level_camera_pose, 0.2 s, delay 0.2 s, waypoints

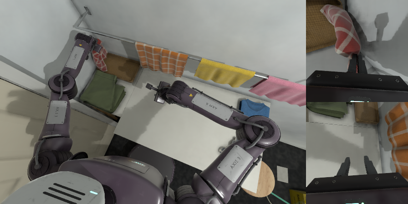R -40 754 321, -29 85 45, 35 -34 87, 39. L -484 757 691, -31 74 59, -76 -56 31, 4. Base. Camera 988, -8 94 32, 100 9 0
R490688330471585545535466587039 L379689423469574559424444531004 B500500500

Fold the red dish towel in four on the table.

R490688330472585544534466588039 L379689423469574559424444531000
